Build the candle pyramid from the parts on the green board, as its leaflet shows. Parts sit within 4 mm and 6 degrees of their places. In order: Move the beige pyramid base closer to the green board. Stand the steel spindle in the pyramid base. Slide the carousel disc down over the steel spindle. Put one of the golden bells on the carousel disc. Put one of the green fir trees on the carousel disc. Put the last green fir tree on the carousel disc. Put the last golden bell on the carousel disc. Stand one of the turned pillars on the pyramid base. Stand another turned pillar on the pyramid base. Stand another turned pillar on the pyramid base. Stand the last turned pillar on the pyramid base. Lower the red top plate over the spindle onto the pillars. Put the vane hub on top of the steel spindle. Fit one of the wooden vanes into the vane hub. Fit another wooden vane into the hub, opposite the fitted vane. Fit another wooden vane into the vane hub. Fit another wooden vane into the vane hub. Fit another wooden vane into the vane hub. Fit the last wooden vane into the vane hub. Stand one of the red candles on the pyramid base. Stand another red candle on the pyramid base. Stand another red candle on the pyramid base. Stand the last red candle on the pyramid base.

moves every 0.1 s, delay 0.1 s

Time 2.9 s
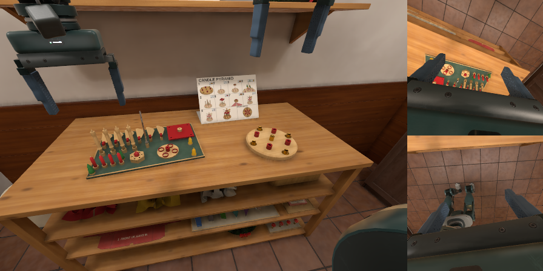C535 R535513338500600499594500534110e586482289 L442534328500600501406500467110e405493263 E480535

hold
hold
L500499500 B501500498
B506498490
B512495479
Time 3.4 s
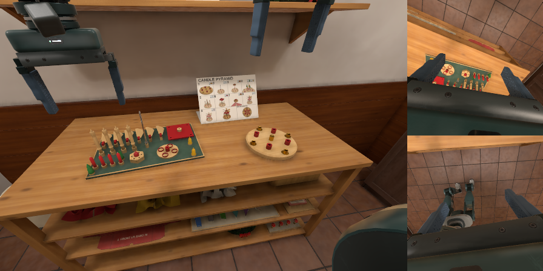C535 R535512338500600500594500534110e586482289 L442534328500600501406500467110e405493263 E480535

B519493468
R502501503 B524491459
B530489450
B534487442
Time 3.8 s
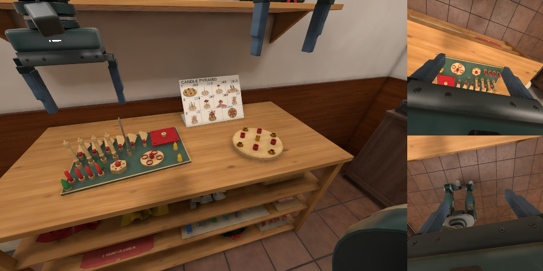C535 R535512338500600500594500534110e585482289 L442534328500600501406500467110e405493260 E480535

B538485435
B541483430
B542483427
B543482424
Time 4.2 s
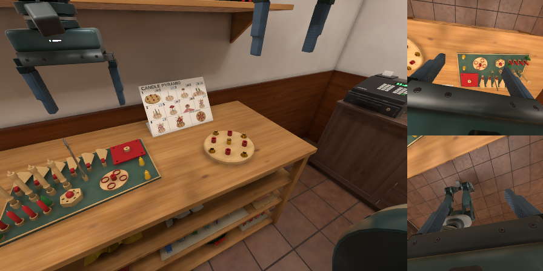C535 R535512338500600499594500534110e585482289 L442534328500600501406500467110e405493258 E480535

B545481421
B544481423
B543482426
B541484429
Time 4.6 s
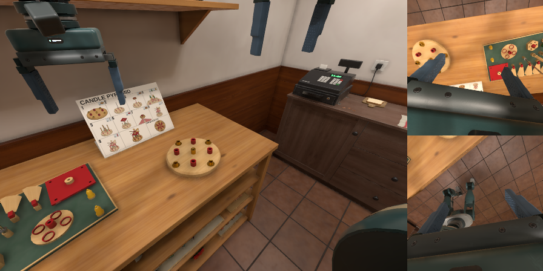C536 R535512338500600499594500534110e585482289 L442534328500600501406500467110e405493257 E480535

B538485434
B534486441
B531488447
B525491456
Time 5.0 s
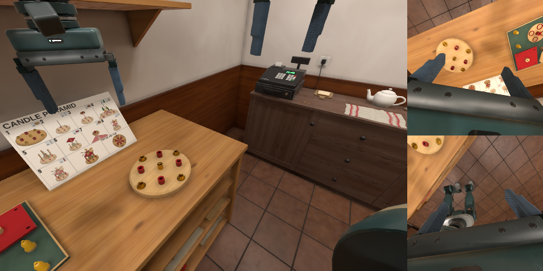C535 R535512338500600499594500534110e585482289 L442534328500600501406500467110e405493259 E480535

B520493465
B514495476
B508497486
hold
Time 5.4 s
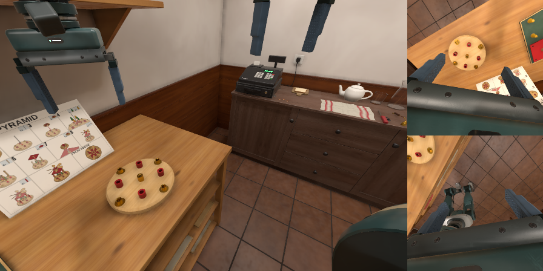C535 R535512338500600499594500534110e586482289 L442534328500600501406500467110e405493262 E480535

hold
hold
hold
hold
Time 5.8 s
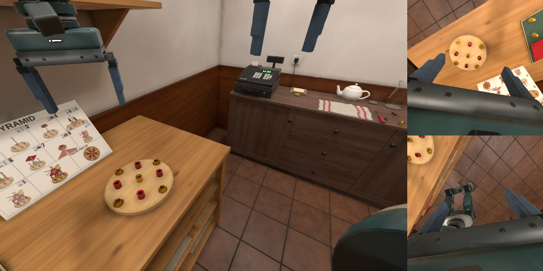C535 R535512338500600499594500534110e586482289 L442534328500600501406500467110e406493263 E480535

hold
hold
E501500
E514504
E541511
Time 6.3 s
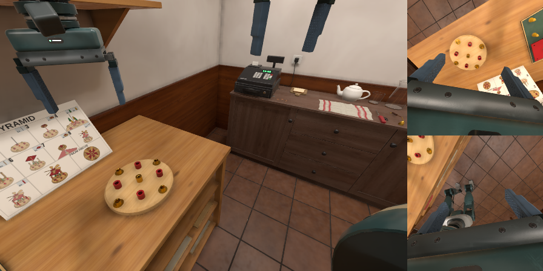C535 R535512338500600499594500534110e587482289 L442534328500600501406500467110e406493263 E481535

E575519
E604526
E619530
E615529
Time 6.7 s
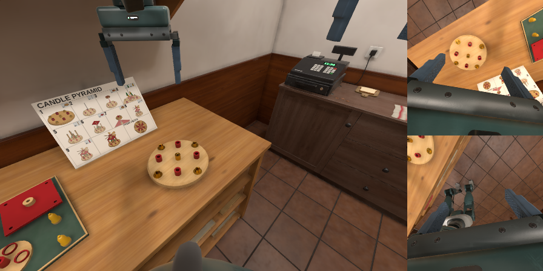C540 R568511321500600499600500502110e601480258 L477532342500600501400500499110e421491293 E499540

E595524
E560516
hold
hold
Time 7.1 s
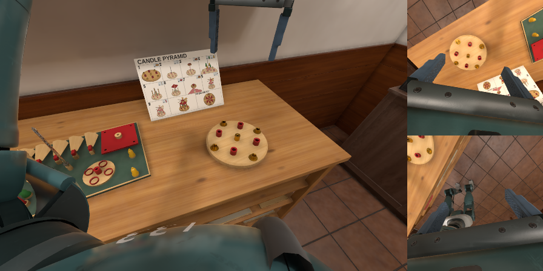C546 R597509289500600499593500464110e603479218 L520530343501600501407500537110e450489318 E522545

hold
hold
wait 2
L501512503497493500460
L502525507494485500460
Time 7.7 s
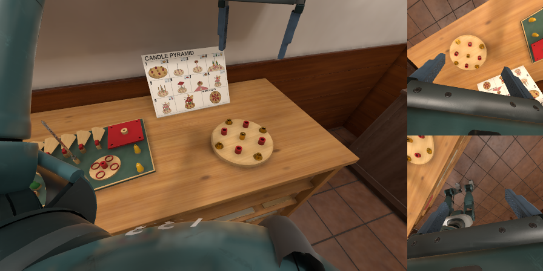C546 R598509287500600499592500462110e603479216 L523530343501600501408500539110e452489319 E523546

L503538512492477499460
L505548515490470499460
L506553515488468499460e503524515
L506553516488468498466e501525514
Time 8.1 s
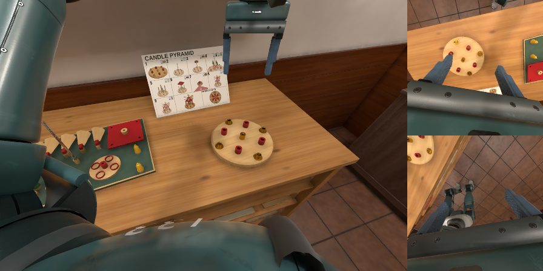C546 R598509287500600499592500462110e603479216 L524546347503599489400504507079e453497325 E523546

L506552516489467497500e498528514
L507553517490467496500e495530514
L508552517490468495500e494529512
L508553518491467493500
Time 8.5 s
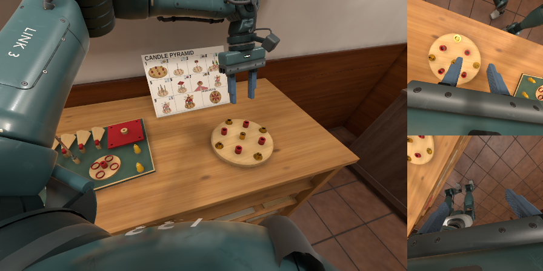C546 R598509287500600499592500462110e603478216 L527569355517596476410505457045e453509331 E523546

L508553519492467492500
L508552519492468492500
L508552520493467490500
L508550521495468490500e490530504
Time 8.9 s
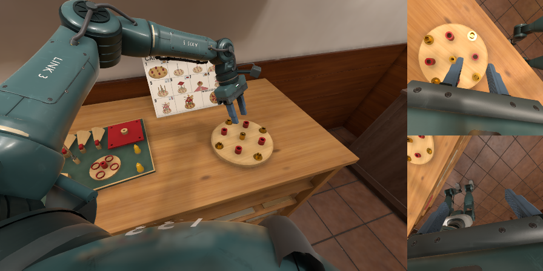C546 R598509287500600499592500462110e603479216 L531593363539589477443504418045e449524335 E523546

L508549521495468490500e495530503
L507547520496469490500e496530502
L505537516497476492500e498524500
L503525511498484494500
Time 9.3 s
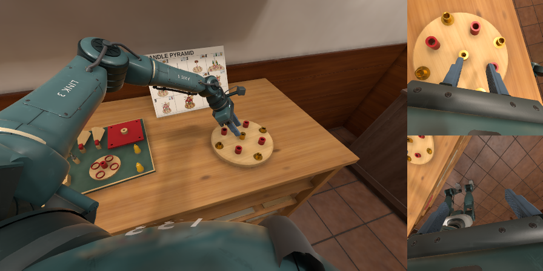C546 R598509287500600499592500462110e603478216 L534615372560580494488501401045e446537337 E523546

L503511506500492497500
L501504502
hold
L500500500500500500500
